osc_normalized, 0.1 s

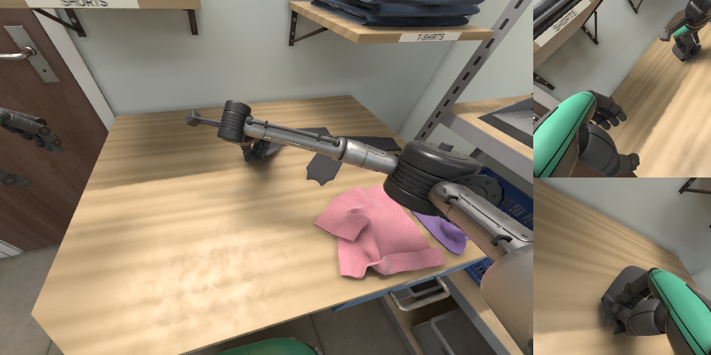R 624 -79 844, 12 -6 -99, 89 -44 13, 0, tips 15 52 119, 23 52 124, 3 58 125, -13 51 122, -28 52 110. L 484 289 990, 23 -13 -96, -85 46 -26, 51, tips 15 -14 125, 21 -80 126, 4 -80 126, -13 -80 122, -28 -82 110. Base. Head -12 36. Camera 170 -18 1231, 66 -17 -73, -20 -98 4

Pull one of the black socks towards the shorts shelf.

[-0.078, 0.056, -0.002, -0.014, -0.005, 0.022, 1.00, 0.000, 0.000, 0.000, 0.000, 0.000, 0.000, 0.000, 0.000, 0.000, 0.000, 0.000, 0.000, 0.000, 0.000, 0.000, -0.002, 0.043, 0.001, 0.000, 0.000, 0.000, -0.07, 0.000, 0.000, 0.000, 0.000, 0.000, 0.000, 0.000, 0.000, 0.000, 0.000, 0.000, 0.000, 0.000, 0.000, 0.000, 0.000, 0.000, 0.000, 0.000, 0.000]
